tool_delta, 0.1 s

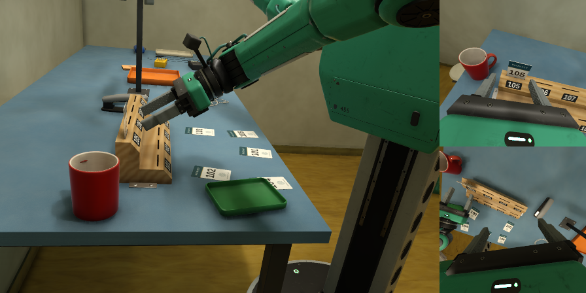R -195 21 885, 0 100 0, -68 0 73, 110. L -118 231 666, -83 53 -17, -21 -2 98, 74. Camera 365, 4 39 92, 99 -11 0

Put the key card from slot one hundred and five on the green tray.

R500500500500500500500 L496505507496512505500
